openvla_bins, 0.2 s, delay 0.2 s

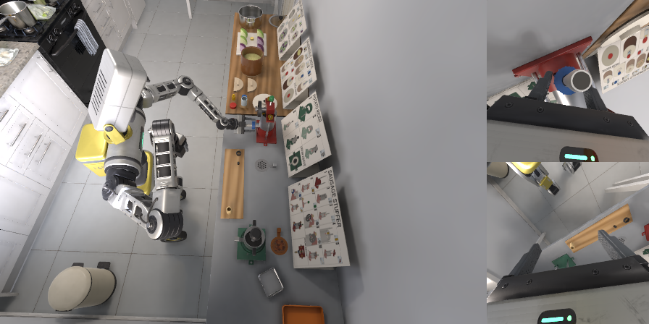R -261 -5 883, -3 47 88, 38 -81 45, 110. L 59 -229 1372, 86 -4 51, 4 -99 -14, 58. Base. Camera 1161, 3 -48 -88

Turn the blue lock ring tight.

128 128 128 128 128 128 255 128 127 128 43 124 126 135 128 128 128
